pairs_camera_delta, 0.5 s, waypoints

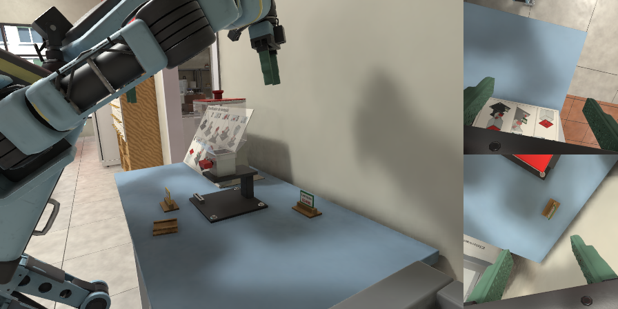R 100 -183 653, 20 97 17, 35 -23 91, 72. L -384 -211 1022, 4 97 24, -45 -19 87, 110. Base. Camera 338, -4 -97 -24

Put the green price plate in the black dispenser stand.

R: position x=+48 y=+133 z=+14 rotation rx=-2.1 ry=-24.8 rz=-17.3 | L: position x=+0 y=+0 z=+0
